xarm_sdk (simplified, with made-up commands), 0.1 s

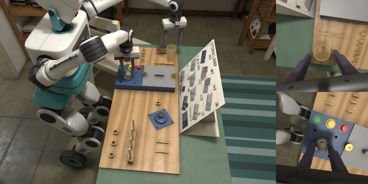R 355 44 93, 0 0 -100, 97 26 0, 41. L 572 297 121, 0 0 -100, -93 -36 0, 75. Base. Camera 604 -866 1049, -13 63 -77, 98 19 -2
right.set_servo_cartesian([355.5, 43.9, 92.8, -179.8, -0.3, 104.8])
right.set_gripper_position(273)
left.set_servo_cartesian([571.5, 296.9, 121.4, -179.9, -0.1, -68.9])
left.set_gripper_position(495)
base.move(0.0, 0.0, 0.0)

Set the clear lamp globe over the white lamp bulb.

right.set_servo_cartesian([356.0, 42.5, 120.8, -179.9, -0.3, 104.7])
left.set_servo_cartesian([571.6, 296.8, 106.4, -179.9, 0.6, -69.4])
